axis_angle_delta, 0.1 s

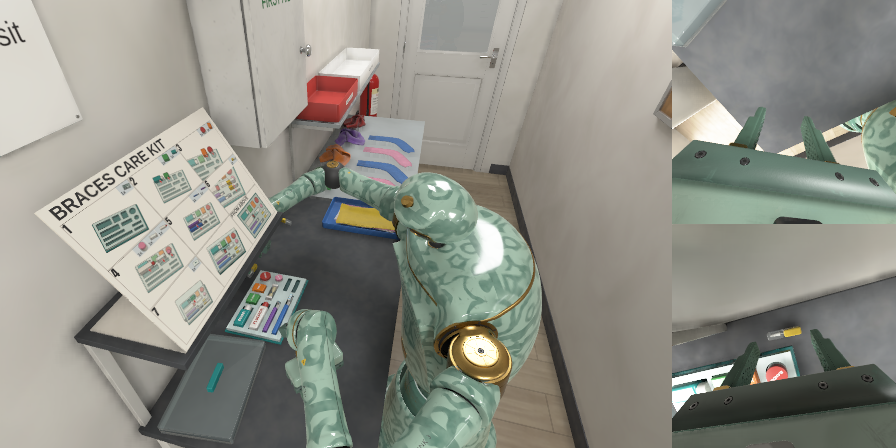R 611 -328 53, 24 -9 -97, -35 -94 0, 72. L 409 170 124, -2 -2 -100, -88 -47 2, 50. Base. Camera 400 583 887, -6 -80 -60, -100 7 0

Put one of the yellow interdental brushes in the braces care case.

right position: 0.2 -0.1 -0.6; rotation: 0.01 0.11 0.99 0.2
left position: 0.0 0.0 0.0
base: 0.0 0.0 0.0
